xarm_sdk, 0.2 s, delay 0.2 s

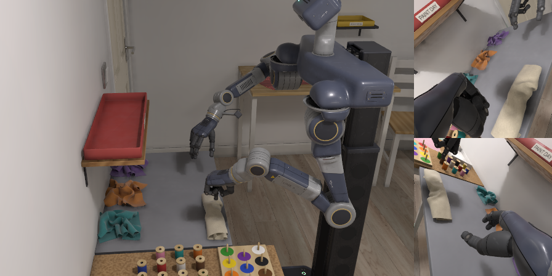R 389 -229 122, 12 12 -98, 69 70 17, 44, tips 55 43 118, 26 106 122, 6 98 128, -10 41 89, -21 38 71. L 371 97 127, 15 -10 -98, -81 56 -18, 0, tips 22 -44 81, 17 -47 124, 6 -44 74, -10 -40 67, -22 -39 60. Base. Camera 508 1289 942, -8 -89 -44, -100 9 0
right.set_servo_cartesian([389.3, -229.0, 122.2, 170.0, -0.1, 135.5])
right.set_gripper_position(393)
right.move_thumb(54.8, 42.6, 118.1)
right.move_index(25.6, 105.9, 122.3)
right.move_middle(6.5, 98.1, 128.4)
right.move_ring(-10.3, 41.2, 89.2)
right.move_little(-21.0, 38.4, 70.7)
left.set_servo_cartesian([370.9, 97.4, 127.4, -169.8, 0.0, -124.6])
left.set_gripper_position(0)
left.move_thumb(22.5, -43.6, 81.1)
left.move_index(17.3, -47.0, 124.3)
left.move_middle(5.9, -43.9, 74.3)
left.move_ring(-10.2, -40.4, 66.5)
left.move_little(-22.3, -38.7, 60.0)
base.move(0.0, 0.0, 0.0)

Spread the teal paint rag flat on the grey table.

right.set_servo_cartesian([389.2, -229.1, 122.3, 170.0, -0.1, 135.5])
right.set_gripper_position(240)
right.move_thumb(57.8, 102.1, 75.1)
right.move_index(26.6, 141.0, 98.9)
right.move_middle(4.4, 148.4, 106.9)
right.move_ring(-17.7, 143.8, 98.8)
right.move_little(-42.4, 119.3, 88.6)
left.move_thumb(22.4, -43.8, 80.7)
left.move_index(17.5, -48.6, 124.7)
left.move_middle(5.9, -43.3, 75.1)
left.move_ring(-10.2, -40.4, 66.4)
left.move_little(-22.7, -38.6, 60.6)
